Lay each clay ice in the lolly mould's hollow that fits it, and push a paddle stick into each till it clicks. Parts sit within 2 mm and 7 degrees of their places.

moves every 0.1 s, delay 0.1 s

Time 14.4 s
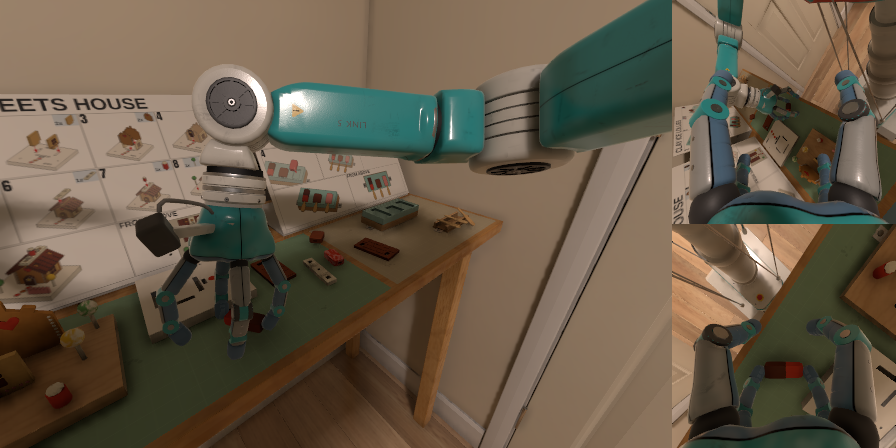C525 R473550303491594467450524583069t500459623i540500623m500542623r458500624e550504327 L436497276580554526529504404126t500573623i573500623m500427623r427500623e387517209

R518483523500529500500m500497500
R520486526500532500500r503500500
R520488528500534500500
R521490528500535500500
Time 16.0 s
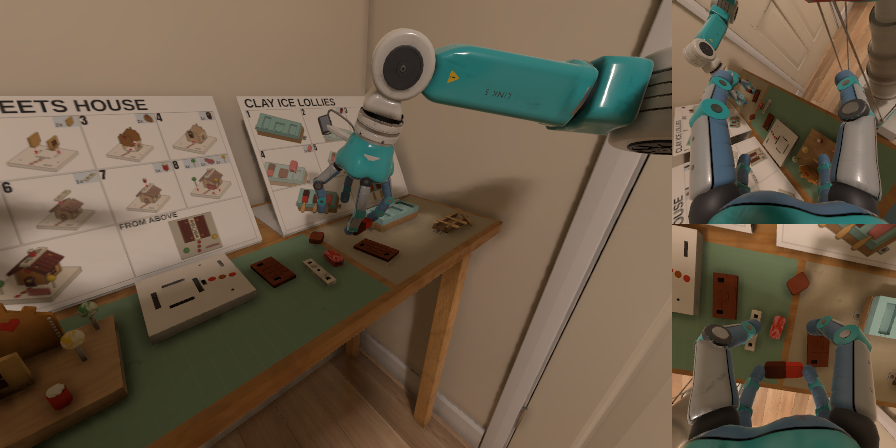C525 R505539352475594523597524507068t500459623i540500623m500541623r459500623e590498327 L436498276580554526529504404126t500573623i573500623m500427623r427500623e387517209

R520499528500536499500
R519499528501536500500r505500500
R519500528501535500500
R519501528500535500500
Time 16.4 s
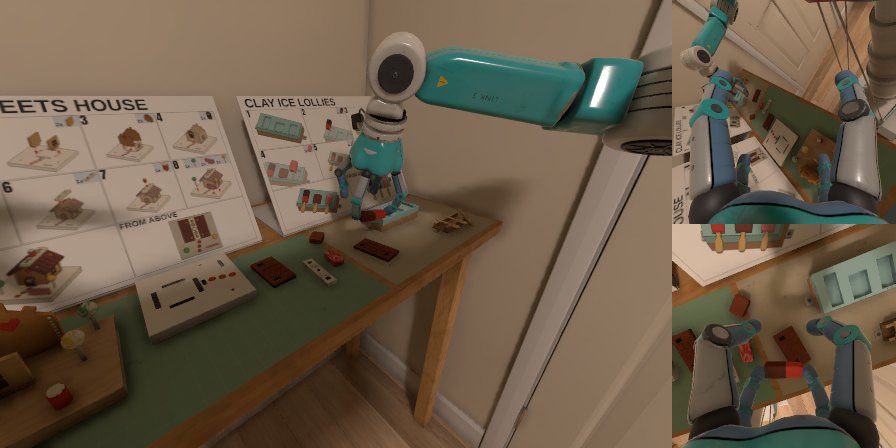C525 R514539365490594533587524456068t500459623i540500623m500541623r459500623e589499327 L436498276580554526529504404126t500573623i573500623m500427623r427500623e387517209

R519502527500535500500e487505502
R519503528500536500500m500495500e485506502
R519503528501535500500
R519504528501534499500r504500499
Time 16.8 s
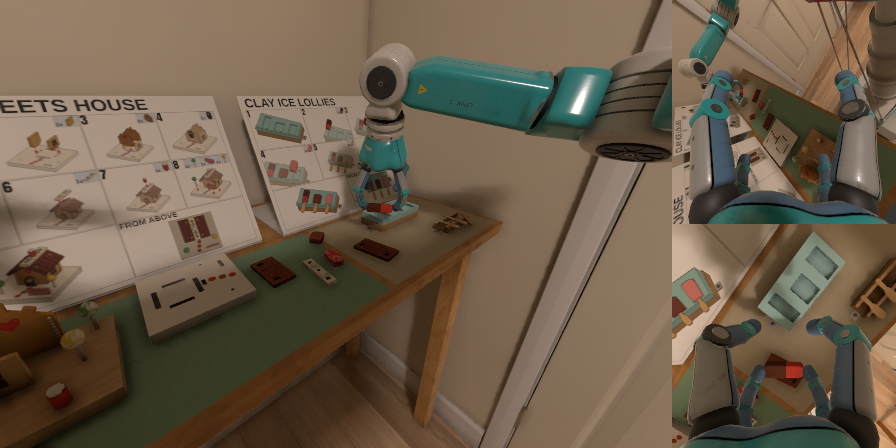C525 R522541378508594532552524418068t500459623i540500623m500541623r459500624e584500328 L436498276580554526529504404126t500573623i573500623m500427623r427500623e387517209

R518506527500534499500
R516507523500529500500
R513507518501523500500r505500499
R510507513501517500500m500495499
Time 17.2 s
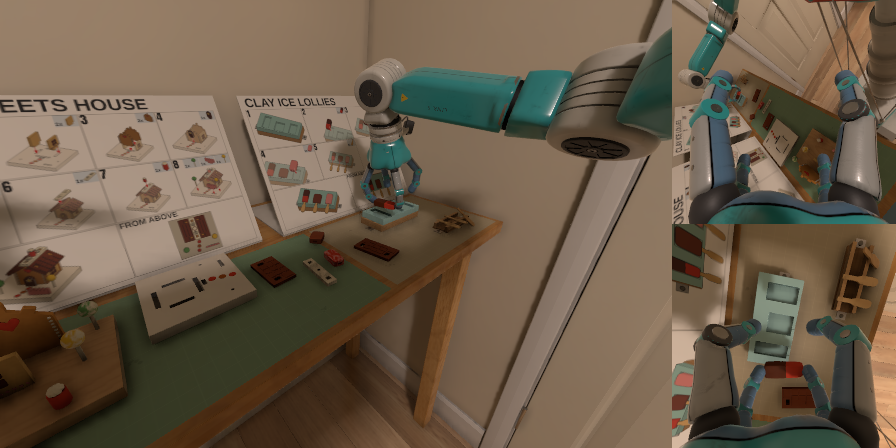C525 R530544389522594525510523403068t500459623i540500623m500541624r459500623e576500330 L436498276580554526529504404126t500573623i573500623m500427623r427500623e387517209

R506506509501512500500
R504503505500506500500
hold
hold
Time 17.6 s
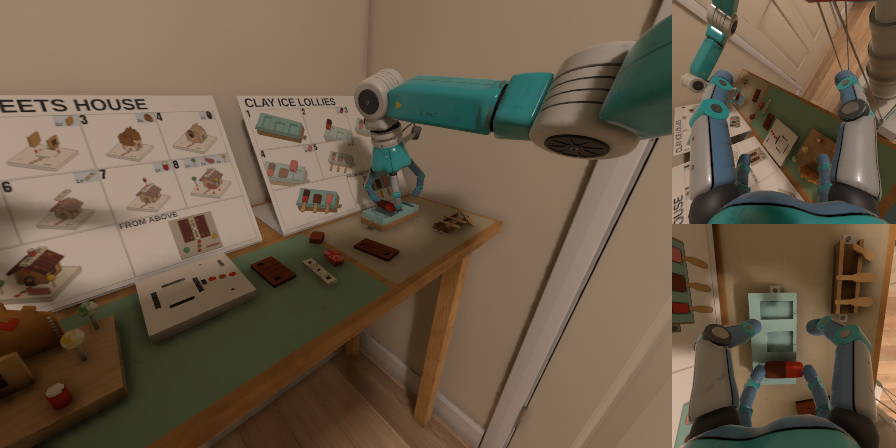C525 R532547393526594521495523403068t500459623i540500623m500541623r459500623e571499331 L436498276580554526529504404126t500573623i573500623m500427623r427500623e387517209

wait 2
R496500500
R492502501
R491504501501499500500
R494505501
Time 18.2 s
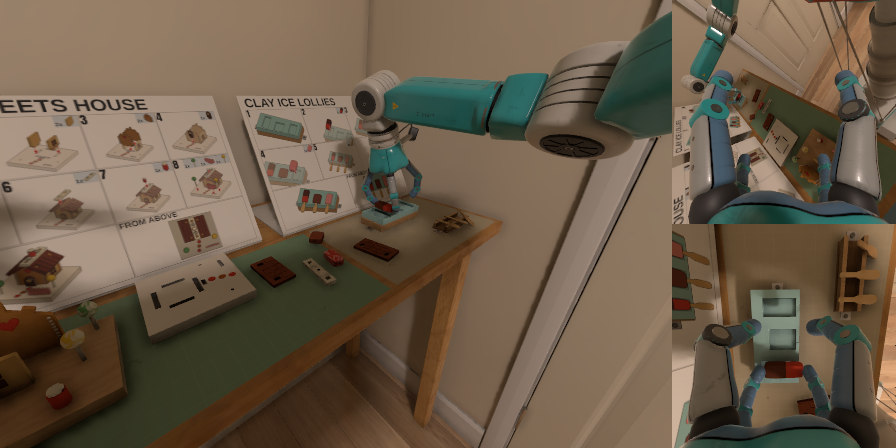C525 R530547393526594522496523403068t500459623i540500623m500541623r459500623e569499331 L436498276580554526529504404126t500573623i573500623m500427623r427500623e387517209

R498504500
R500502500
R500502500
R501502499
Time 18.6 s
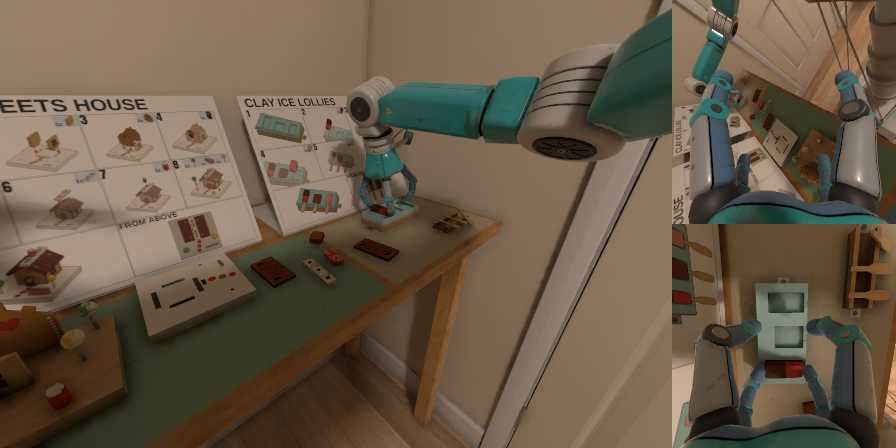C525 R529549394526594523496524403068t500459623i540500623m500541623r459500623e568500331 L436498276580554526529504404126t500573623i573500623m500427623r427500623e387517209

Rm500494499
R501500499m500494499
hold
hold
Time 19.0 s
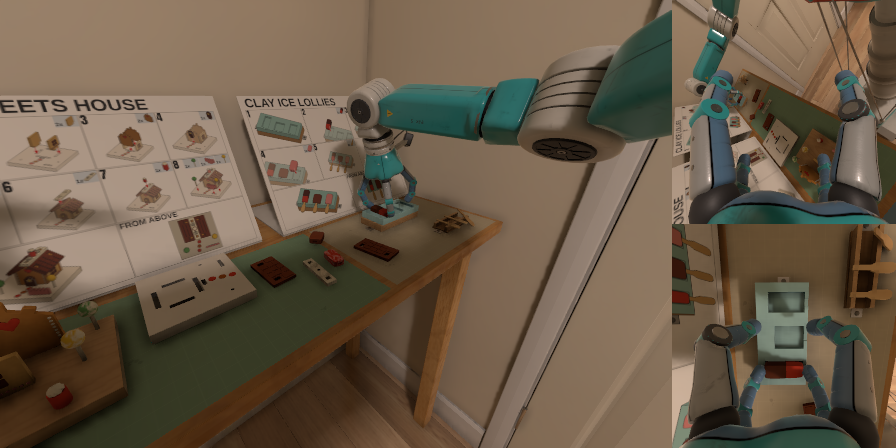C525 R529550394525594523496525403068t500459623i540500623m500541623r460500623e568500331 L436498276580554526529504404126t500573623i573500623m500427623r427500623e387517209

R500500499500499500500r504500500
hold
R500500499500499500500
Rt500496500i505500500m500498499r499500501
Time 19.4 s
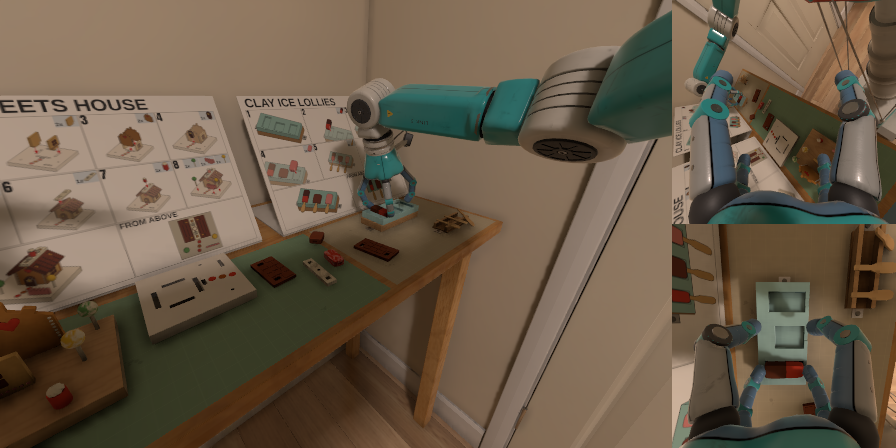C525 R529550394525594523497525403068t500459623i540500623m500541623r460500623e568500330 L436498276580554526529504404126t500573623i573500623m500427623r427500623e387517209

Rt500495500i506500500m500500499r497500501
Rm500501500r495500501
Rm500501500r494500501
Rm500501500r493500501
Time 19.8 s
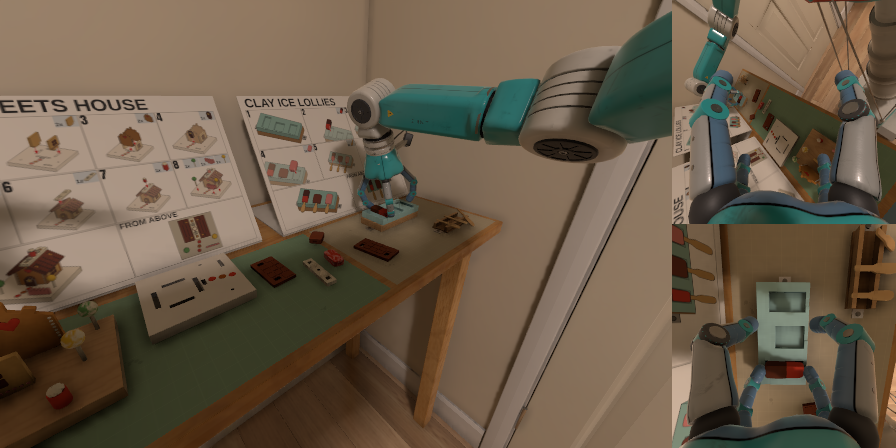C525 R529550394525594523497525403074t500455623i545500623m500543623r460500623e568500330 L436498276580554526529504404126t500573623i573500623m500427623r427500623e387517209

Rm500501500r492500501
Rm500502500r492500501
R501500499r491500500
Rr490500500
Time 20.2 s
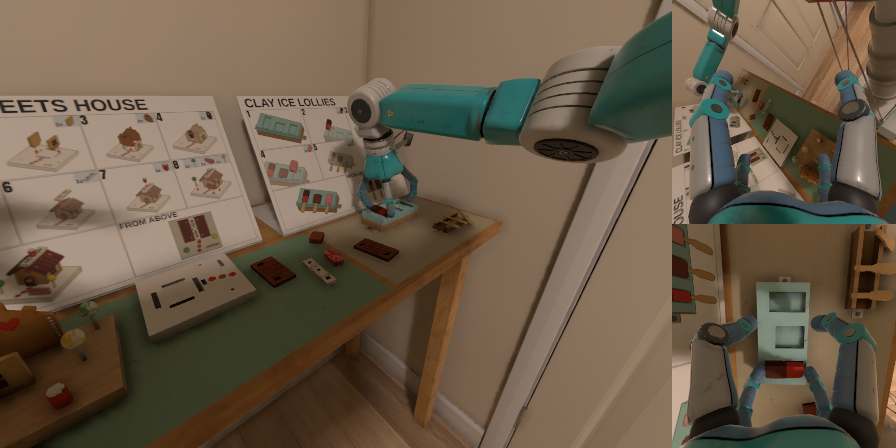C525 R529550394525594523497525403076t500454623i546500623m500544623r459500623e568500331 L436498276580554526529504404126t500573623i573500623m500427623r427500623e387517209

R500499499m500501500r490500500
R500498499r490500500
R500498500
hold
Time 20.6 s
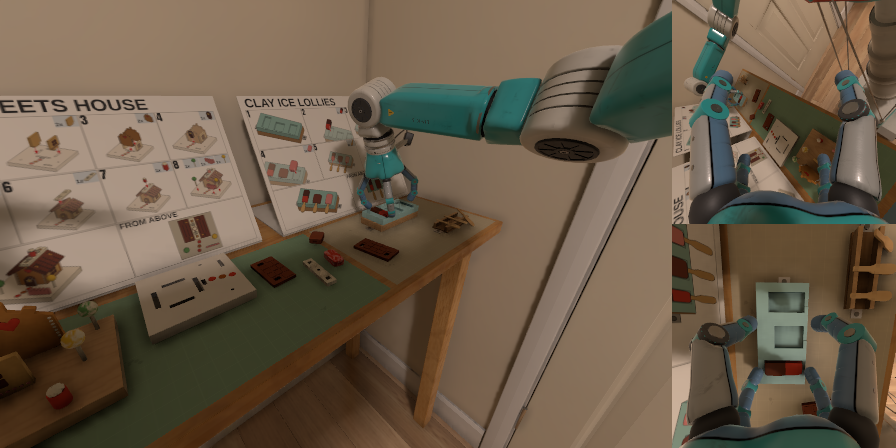C525 R529550394525594523497525403077t500454623i546500623m500545623r453500623e568500331 L436498276580554526529504404126t500573623i573500623m500427623r427500623e387517209

hold
Rr497500501
R500498499r498500501
R500493499r499500501
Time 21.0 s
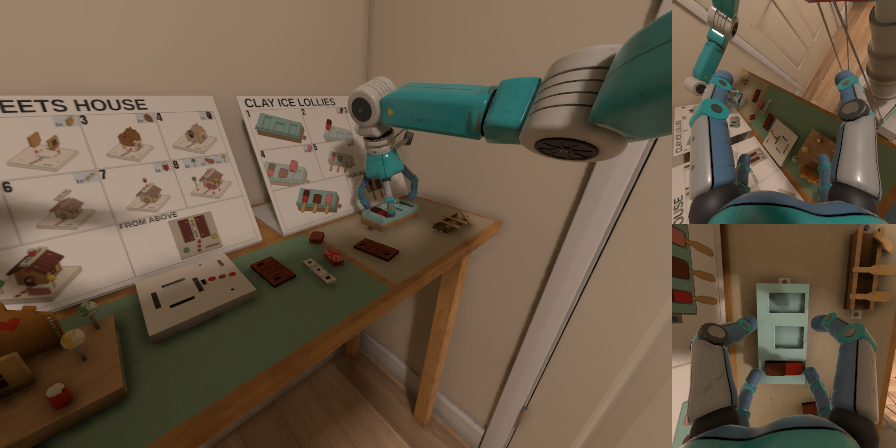C525 R529549394525594523498525403077t500454623i546500623m500545623r451500623e568500331 L436498276580554526529504404126t500573623i573500623m500427623r427500623e387517209

R498487498500499500500t500504500i495500500m500496500r503500500
R488484493501493499500t500512500i488500500m500488500r510500499
R477487487502487498500t500512500i488500500r510500499e499495502
R465493480503481497500t500505500i495500501m500495501r511500500e496497501
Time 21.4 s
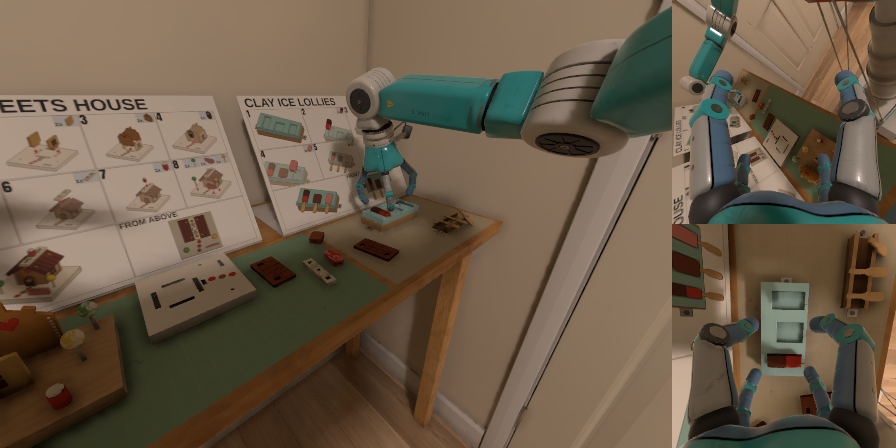C525 R526545392524594525502525403070t500458623i542500623m500542623r452500624e569499331 L436498276580554526529504404126t500573623i573500623m500427623r427500623e387517209

R457497475503476497500t500503500i496500500m500496500r511500500e491502500
R451503473504473498500t500506498i492500498m500492498r508500499
R451507474504474498500t500502500i497500500m500497500r502500500
R458510479503477498500t500504499i495500499m500495499r505500499
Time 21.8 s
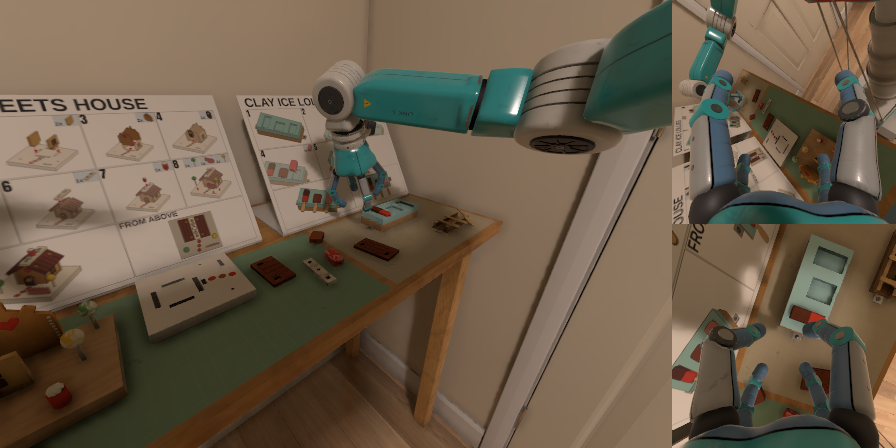C525 R509544383517591537535529411054t500466623i534500623m500534623r465500623e565499331 L436498276580554526529504404126t500573623i573500623m500427623r427500623e387517209

R466512484503482499500t500498501i502500501m500502501r502500501
R476513491502488500500
R485511495501493500500
R494506498501496500500
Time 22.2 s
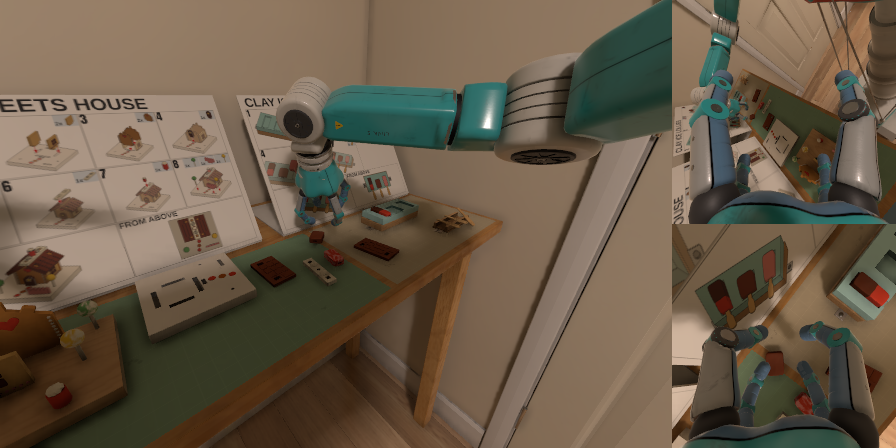C525 R493550376508589544558532425051t500468623i532500623m500532623r467500623e558502330 L436497276580554526529504404126t500573623i573500623m500427623r427500623e387517209

R498501499
hold
hold
R499500499
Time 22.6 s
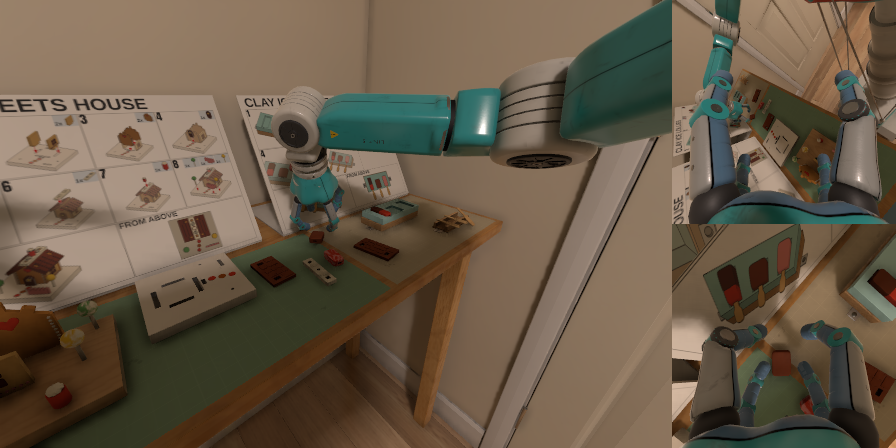C525 R491552376507589545561532428052t500467623i533500623m500533623r467500624e557503329 L436497276580554526529504404126t500573623i573500623m500427623r427500623e387517209

R498503498500499500500
R498504498
R499505498500499500500
R500506499
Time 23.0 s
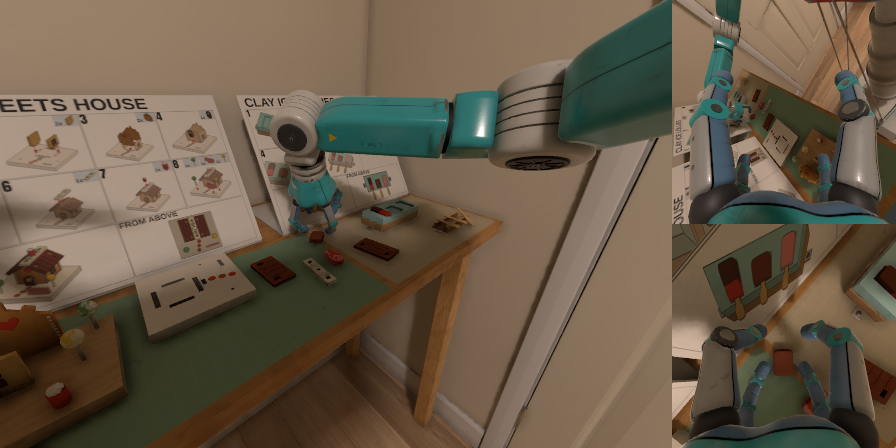C525 R490553375506589545562532428052t500467623i533500623m500533623r467500624e557503329 L436498276580554526529504404126t500573623i573500623m500427623r427500623e387517209

R501508499
R501507499
R500505499
hold
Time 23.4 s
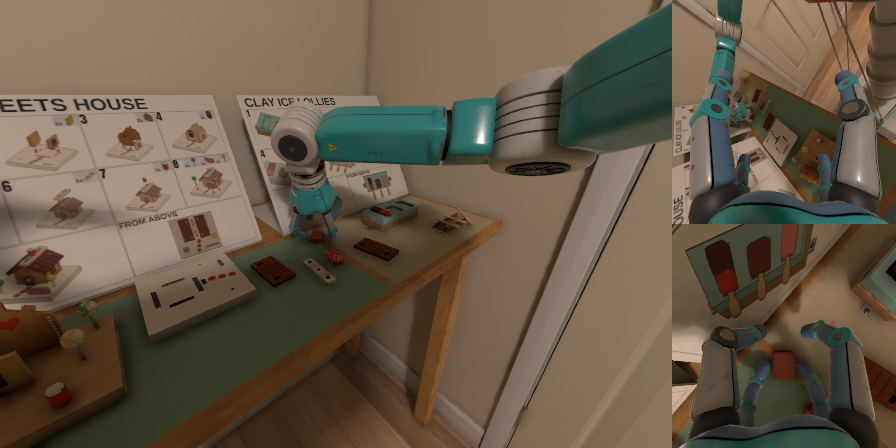C525 R490557375506589545562532429052t500467623i533500623m500533623r467500624e557505328 L436498276580554526529504404126t500573623i573500623m500427623r427500623e387517209

R501501500r498500500
hold
R501501500
Rt500504500i496500500m500496500r503500500
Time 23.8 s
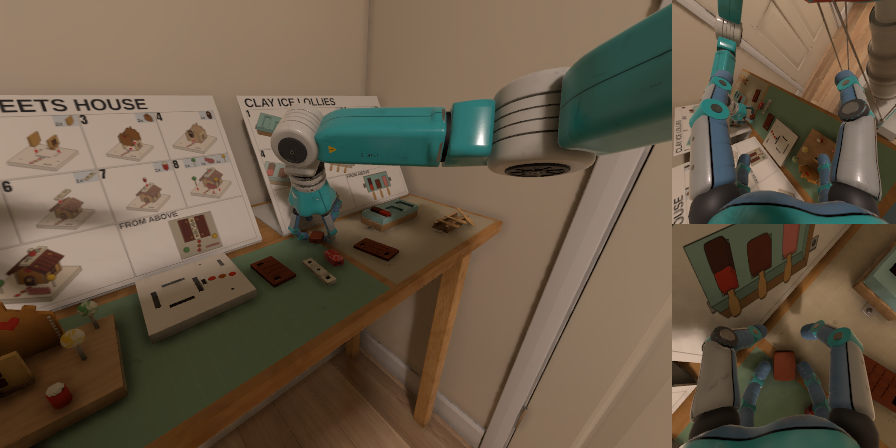C525 R490557375506589545562532429052t500467623i533500623m500532623r468500623e556505328 L436498276580554526529504404126t500573623i573500623m500427623r427500623e387517209

R501498500t500505500i495500500r504500500
R501496500t500505500m500496500
Rt500505500i495500500m500496500r504500500
Rt500502500i498500500r502500500
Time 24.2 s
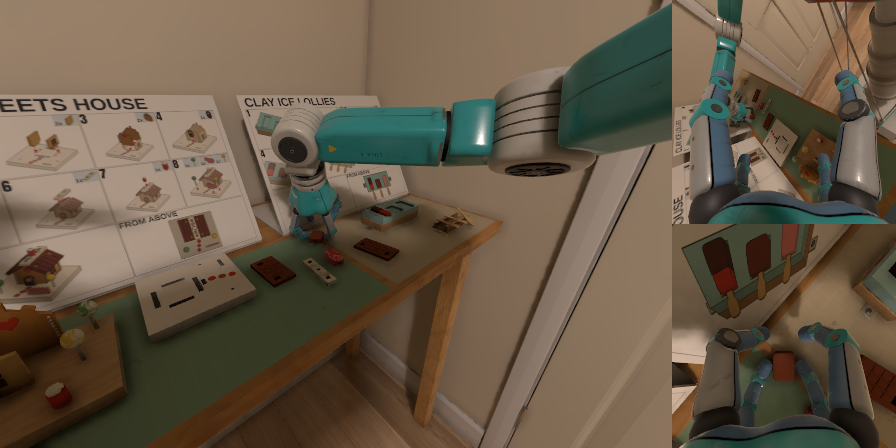C525 R490557375506589545562532429044t500471623i529500623m500529623r471500623e557505328 L436498276580554526529503404126t500573623i573500623m500427623r427500623e387517209

Rt500502500i498500500r502500500
R500498499t500501499i498500499
hold
Rt500501500i499500500r502500500
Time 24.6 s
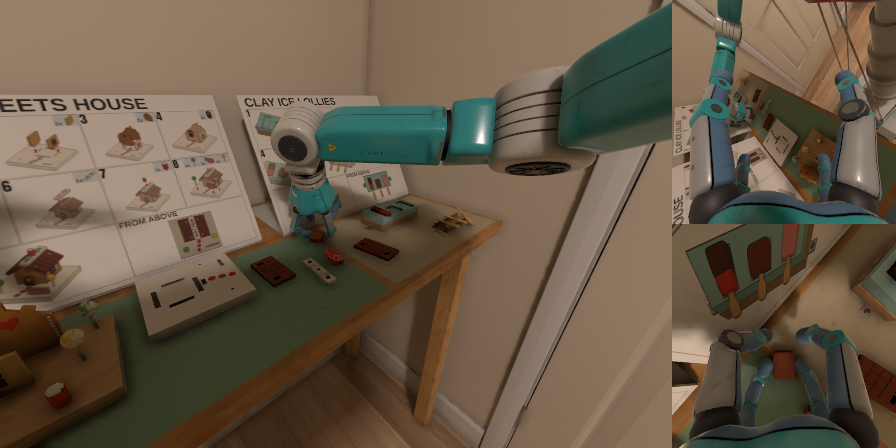C525 R490557375506589545562532429040t500474623i526500623m500527623r473500623e557505328 L436498276580554526529504404126t500573623i573500623m500427623r427500623e387517209

R500497499t500500501m500498500
R500492499
R502485500500499500500m500497500r502500500
R508479502500496500500r503500500
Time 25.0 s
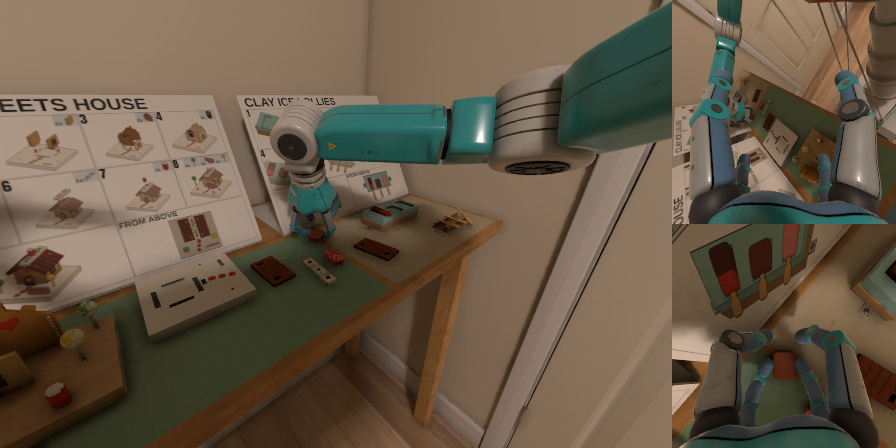C525 R490555375506589545562532429039t500475623i526500623m500527623r473500623e557504328 L436498276580554526529504404126t500573623i573500623m500427623r427500623e387517209

R517477505500492500500
R527478511500486501500
R536480517500480500500m500497499r503500499
R543484522500476500500
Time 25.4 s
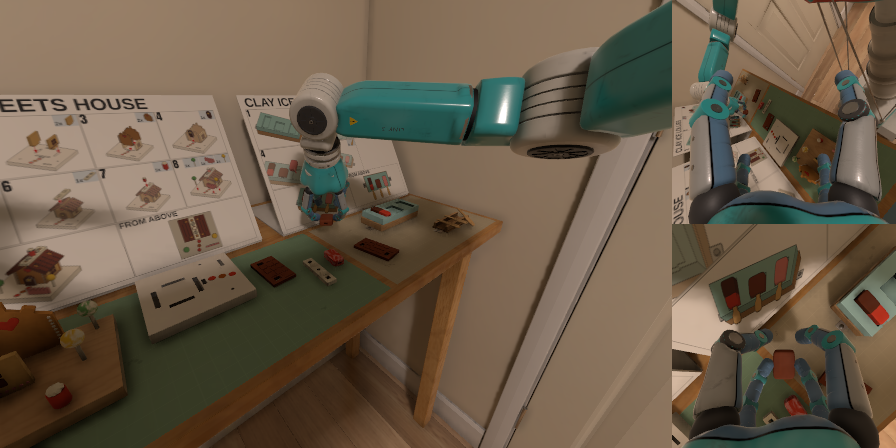C525 R497547378500589546571532437039t500475624i525500623m500527624r473500624e567500331 L436498276580554526529504404126t500573623i573500623m500427623r427500623e387517209

R546489525500473500500r503500499
R546494527500473500500r503500499
R544498527500473500500m500496499
R538502524500477500500r504500499
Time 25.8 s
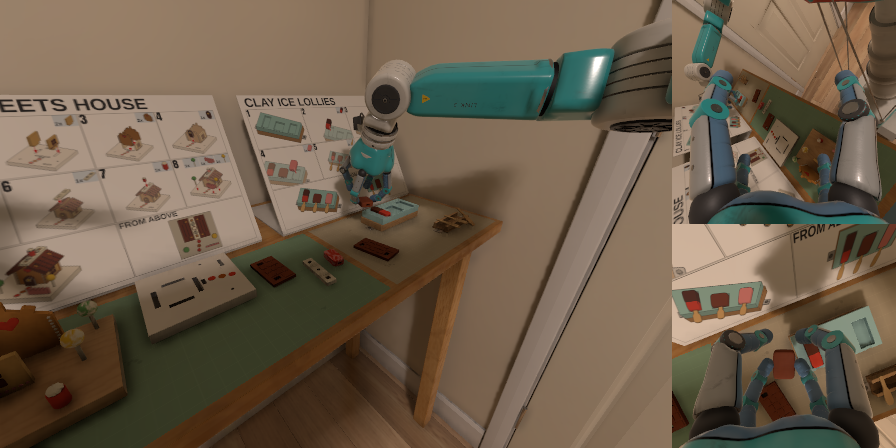C525 R515543388483589542589532468038t500475624i525500623m500526624r474500624e588492330 L436497276580554526529504404126t500573623i573500623m500427623r427500623e387517209

R531504519500481500500
R521506513500486500500
R514507508501491500500
R508504503500496500500
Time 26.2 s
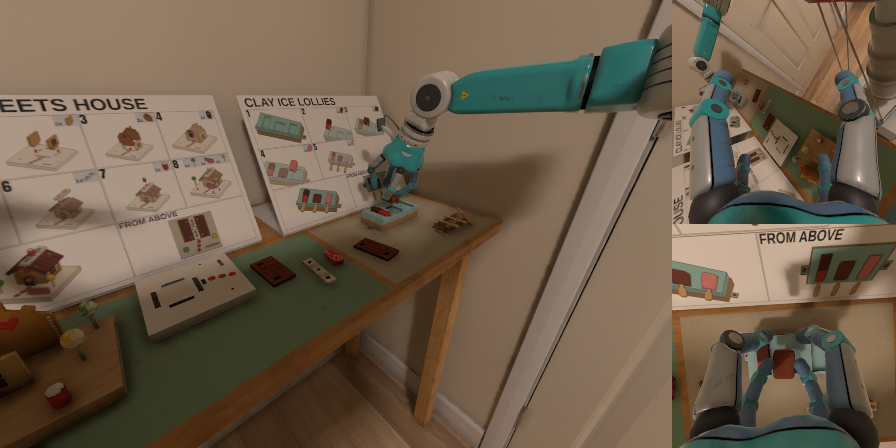C525 R528545397472589535595532495038t500475624i525500623m500526623r474500624e596490327 L436498276580554526529504404126t500573623i573500623m500427623r427500623e387517209

R503500501500499500500r504500498
Rm500496498
hold
hold
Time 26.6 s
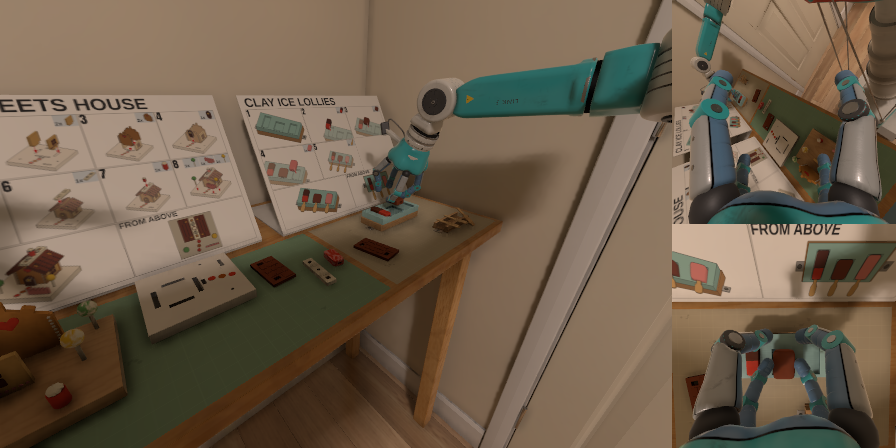C525 R530546398470589535595532498038t500475624i525500623m500526623r474500623e596491327 L436498276580554526529504404126t500573623i573500623m500427623r427500623e387517209

hold
R500500497500499500500m500496499
R500502496r504500499
R501505496500499500500
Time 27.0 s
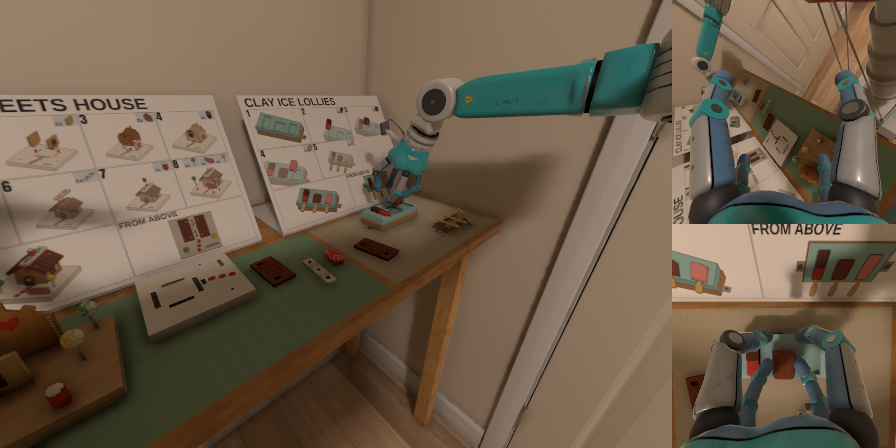C525 R530547398470589535595532499038t500475624i525500623m500526623r474500623e596491327 L436498276580554526529504404126t500573623i573500623m500427623r427500623e387517209

R501506497
R500505498m500495499
R500504499
R500503499
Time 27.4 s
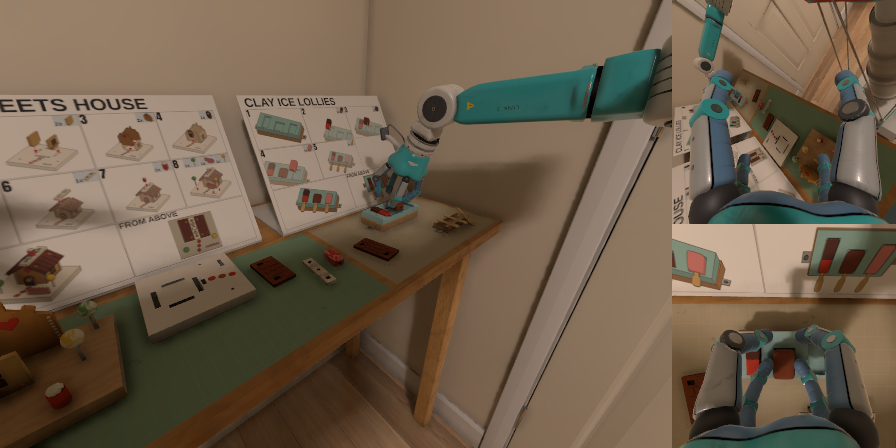C525 R530549397470589534595532500038t500475624i525500623m500526623r474500623e597492326 L436498276580554526529504404126t500573623i573500623m500427623r427500623e387517209

R501502499
R500501499r505500499
hold
hold
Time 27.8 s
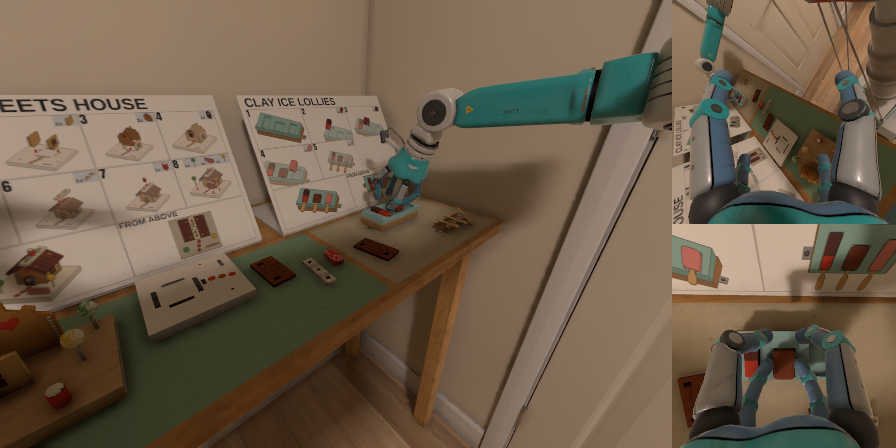C525 R530551397470589534595532500038t500475624i525500623m500526623r474500623e596493326 L436498276580554526529504404126t500573623i573500623m500427623r427500623e387517209

Rm500495499
Rt500496499i504500500m500499499r500500499
R500499500t500494500i506500501m500502500r497500500
Ri505500500m500503499r497500500
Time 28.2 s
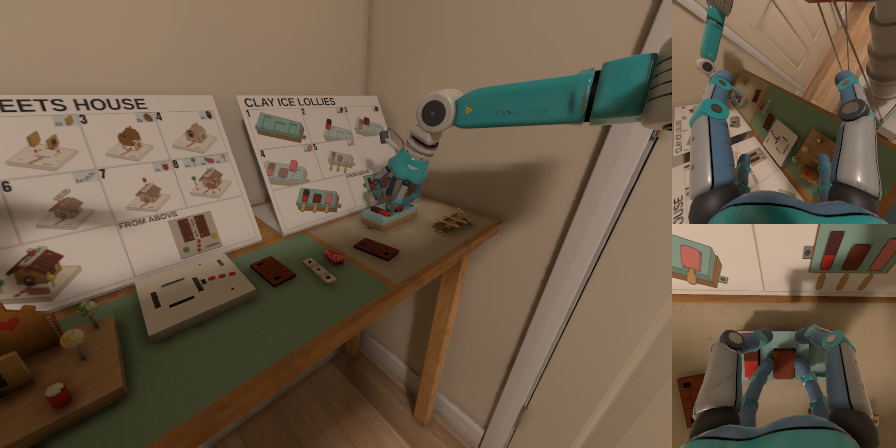C525 R530551397470589534595532500039t500474623i526500623m500526623r474500623e596493326 L436498276580554526529504404126t500573623i573500623m500427623r427500623e387517209

Rm500503500r496500500
Rt500499500m500503500r496500500
Rm500503500r496500500
Rm500504500r496500501
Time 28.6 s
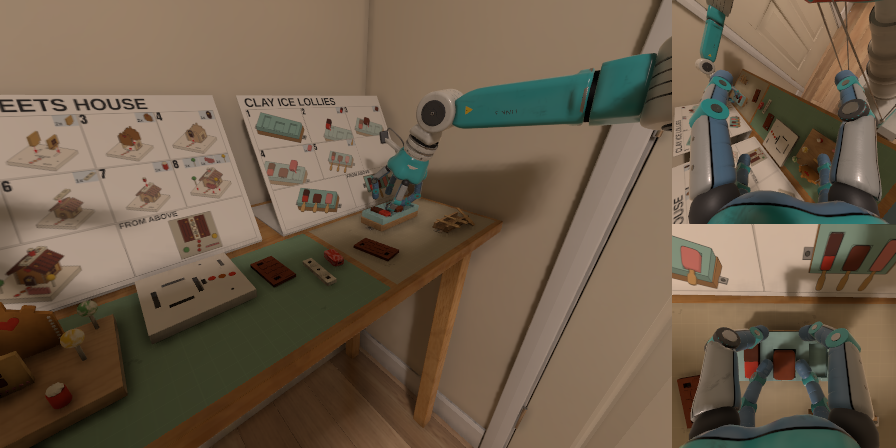C525 R530551397470589534595532500046t500469623i531500623m500528622r472500622e596493326 L436498276580554526529504404126t500573623i573500623m500427623r427500623e387517209

Rr496500501
R500498499m500504501r495500501
hold
R501497500r495500501
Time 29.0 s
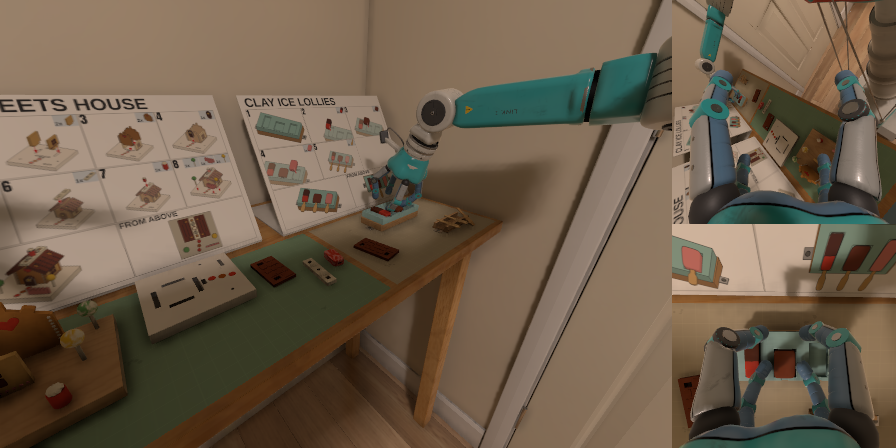C525 R529551397470589534595532500049t500469623i531500623m500531622r470500623e596493326 L436498276580554526529504404126t500573623i573500623m500427623r427500623e387517209

R501497500
Rm500501501r497500501
Rm500499500
Rr499500501
R500498500
R500492499m500499500r500500501
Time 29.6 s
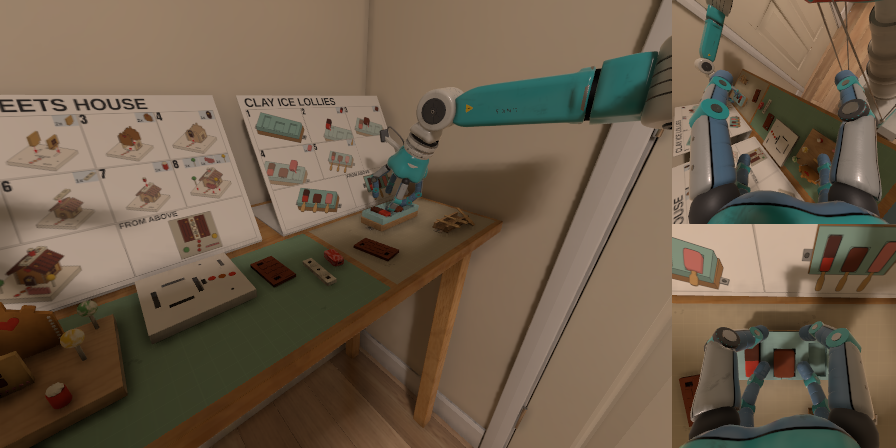C525 R530550397470589534595532500050t500469623i531500623m500532623r467500623e596492326 L436498276580554526529504404126t500573623i573500623m500427623r427500623e387517209

R499486498500501500500t500496500i505500500m500504500r496500500
R497485494500507500500t500488500i513500500m500512500r490500499
R493489488500515500500t500488500
R489493481499522499500e496503501
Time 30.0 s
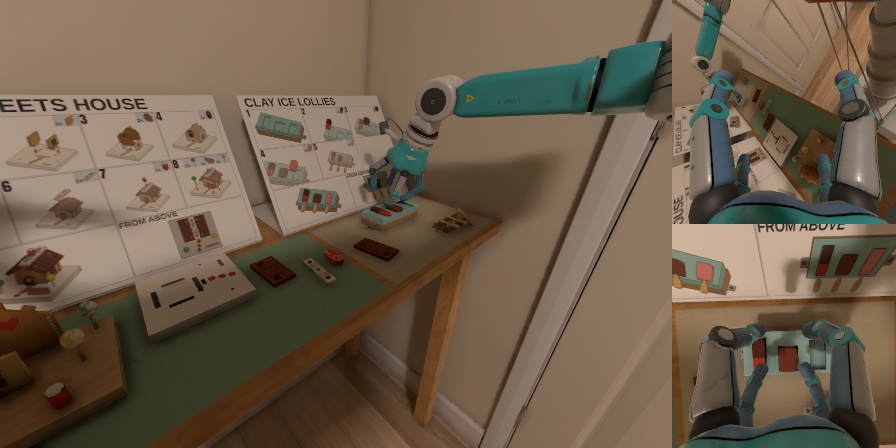C525 R529546395473589536594532493062t500462623i537500623m500537623r461500624e597490327 L436498276580554526529504404126t500573623i573500623m500427623r427500623e387517209

R486494477498526499500
R484495475498530499500
R483497474498532499500
R483499473498532500500
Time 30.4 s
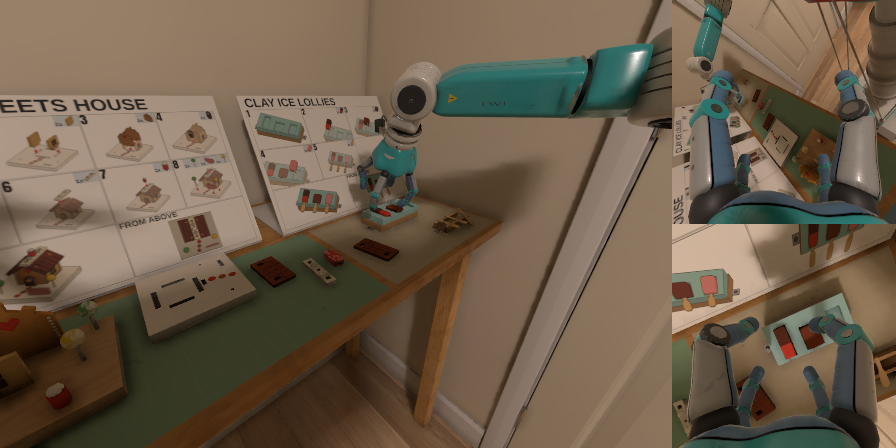C525 R523544386490590542584530455073t500456623i543500623m500543623r456500623e594492328 L436498276580554526529504404126t500573623i573500623m500427623r427500623e387517209

R483500473498532500500
R484500473497532500500
R484501473497532501500
R484503474498532501500
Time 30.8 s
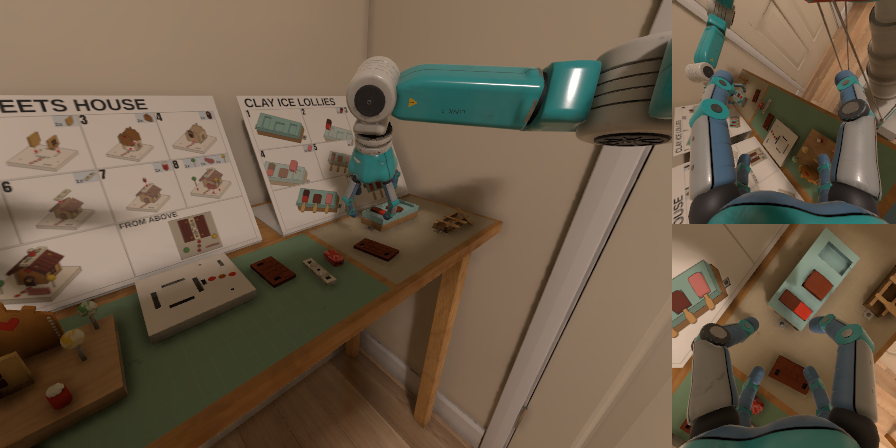C525 R516544374509592538554528420074t500456623i543500623m500543623r456500623e582497330 L436498276580554526529504404126t500573623i573500623m500427623r427500623e387517209

R483504474498532501500e469505503
R483505474498532501500e472494505
R485506476498531501500e475490505
R487507479499527501500e478490504
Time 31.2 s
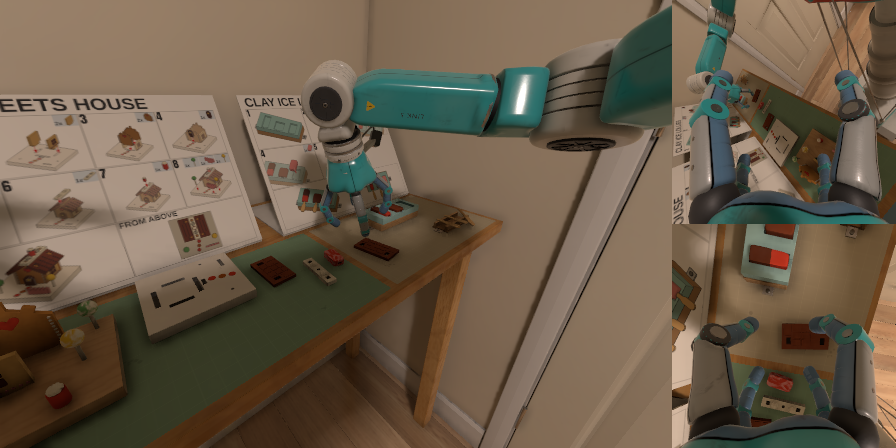C525 R509547363524593528510526404074t500456623i543500623m500543623r456500623e570498331 L436498276580554526529504404126t500573623i573500623m500427623r427500623e387517209

R489508482499522501500e483491503
R492508487499516501500e488493502
R495508491500511501500e493496501
R498505495500506501500e497498500
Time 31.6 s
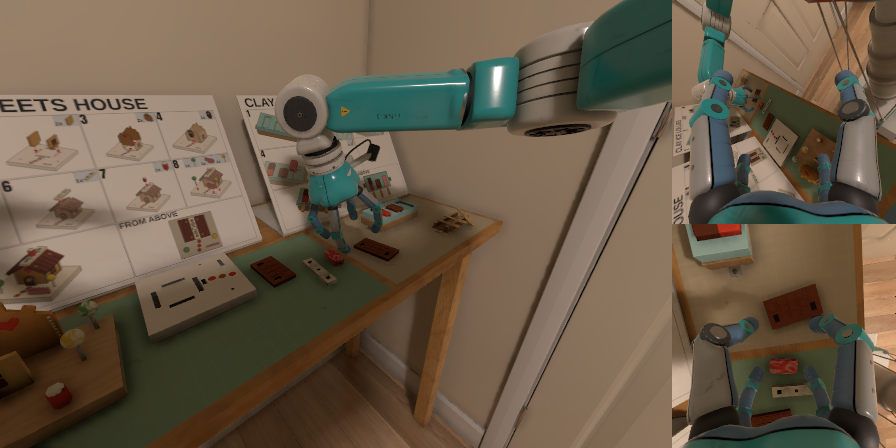C525 R505551356530594518481524405074t500456623i543500623m500543623r456500623e562495332 L436498276580554526529504404126t500573623i573500623m500427623r427500623e387517209

hold
hold
hold
R498504499500498500500
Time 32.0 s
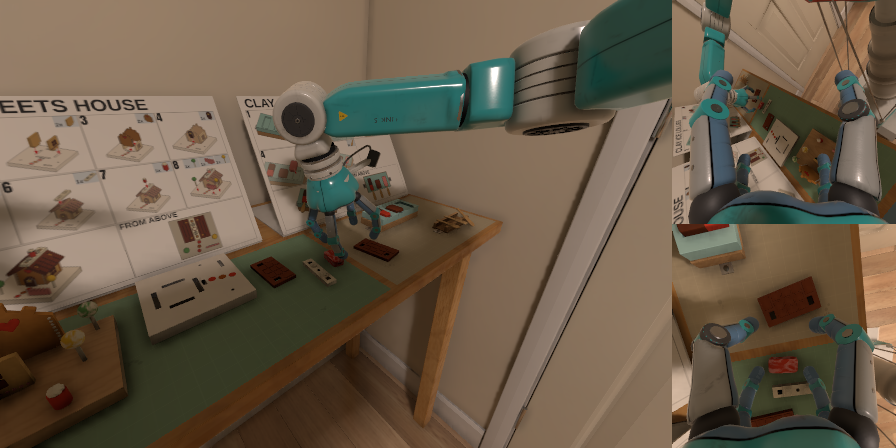C525 R505552355530594517478524406074t500456623i543500623m500543623r456500623e561494333 L436498276580554526529504404126t500573623i573500623m500427623r427500623e387517209

R497509499500496500500
R498510499
R500509500
R501507500
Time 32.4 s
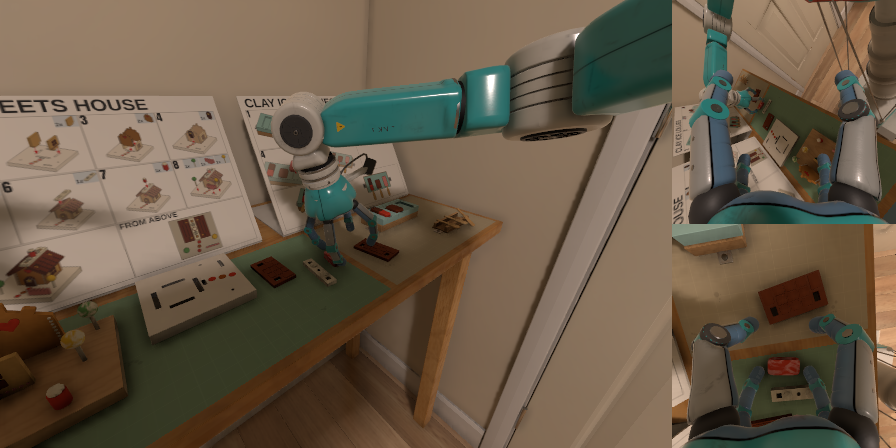C525 R504556355529594518481524405074t500456623i543500623m500543623r456500623e560496332 L436498276580554526529503404126t500573623i573500623m500427623r427500623e387517209

R501505499
R500502499
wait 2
R501499499t500504499i496500500m500496500r504500500
R501497499t500505499i495500500m500495500r505500500
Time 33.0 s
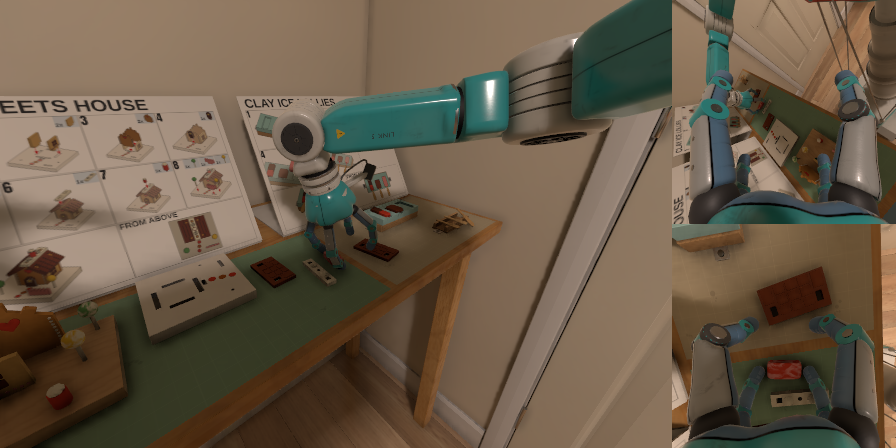C525 R504558355529594518481524405073t500456623i543500623m500543623r457500623e560497332 L436498276580554526529504404126t500573623i573500623m500427623r427500623e387517209

Rt500505500
R500497499t500505500i495500500m500495500r505500500
Rt500501500i497500500m500497500r502500500
Rt500501500r502500500
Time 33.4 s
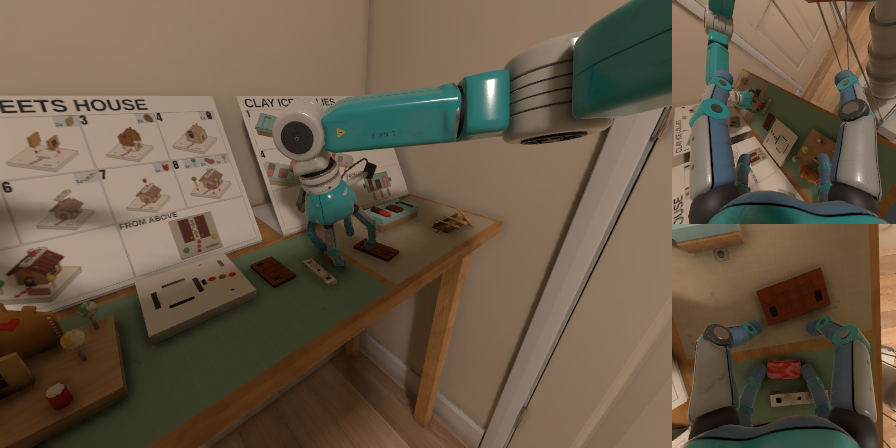C525 R504557355529594518481524405063t500462623i539500623m500539623r462500623e560497332 L436498276580554526529504404126t500573623i573500623m500427623r427500623e387517209

Rt500501500i498500500m500497500r503500500
Rt500501500
R500497500
R500491500r502500500
R501485500
